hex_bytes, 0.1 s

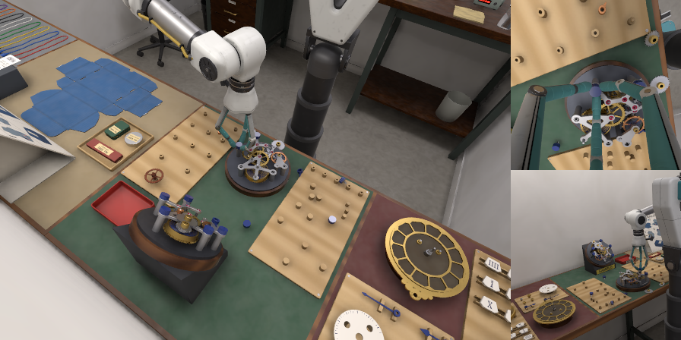R 1 609 560, 1 100 0, 99 -1 12, 14, tips 0 -14 199, 11 6 199, -11 8 199. Camera 1547, 6 79 61, 100 -8 0

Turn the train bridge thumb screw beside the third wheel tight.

8008008007EB8118C9FFF80079C8268B286685976785A840
